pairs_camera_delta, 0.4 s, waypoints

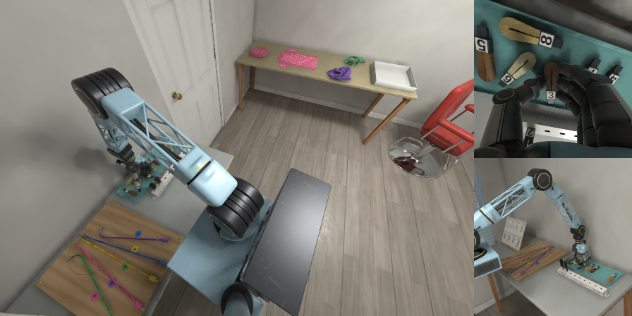R -611 106 1089, -1 56 83, 14 -82 56, 20, tips 0 -25 176, 30 17 178, 0 18 179, -30 18 178. Base. Camera 969, 0 -57 -82

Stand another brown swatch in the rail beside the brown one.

position x=+46 y=-34 z=-47 rotation rx=+4.6 ry=-20.4 rz=+18.2 grip=-14 thumb thumb_x=+0 thumb_y=+6 thumb_z=-2 index index_x=+0 index_y=-3 index_z=-1 middle middle_x=+0 middle_y=-4 middle_z=-1 ring ring_x=+0 ring_y=-3 ring_z=-1 | base forward=+0 left=+0 turn_left=+0.0
